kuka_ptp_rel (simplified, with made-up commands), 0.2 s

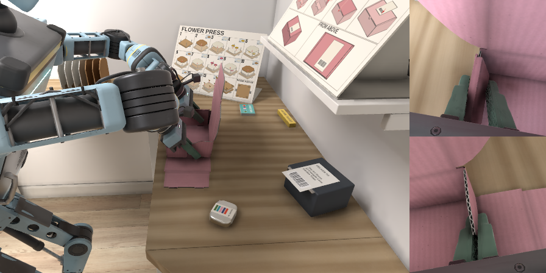R joints 125 -1 -117 98 55 -78 118, 528 32 18, 62 -10 -78, -16 -99 1, 3. L joints 108 50 -93 115 40 -72 58, 581 234 38, 62 6 -78, -20 -95 -23, 24. Torso joints 383. Base. Camera 401 -663 517, 18 83 -53, 98 -21 2

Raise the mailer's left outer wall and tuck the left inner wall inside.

R: PTP_REL {A1 0.01, A2 -0.04, A3 0.02, A4 0.00, A5 0.02, A6 -0.05, A7 0.01}
R: GRIP(4.8)
L: PTP_REL {A1 -0.22, A2 1.17, A3 0.39, A4 0.28, A5 0.45, A6 0.79, A7 -0.42}
L: GRIP(14.6)
